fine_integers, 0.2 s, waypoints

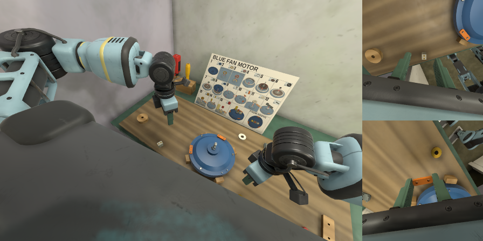R 337 -116 115, -1 0 -100, -82 57 0, 39. L 394 243 181, 0 0 -100, -65 -76 0, 47. Base. Camera 109 36 577, 57 29 -77, 46 -89 0
33724,-11553,11531,14571,-27746,-16,3901,39386,24277,18080,29473,-10872,-75,4703,0,0,0

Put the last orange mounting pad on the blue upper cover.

33743,-4075,11327,13458,-28368,11,3600,40937,30162,18923,30423,-7825,-126,4703,1,-21,8
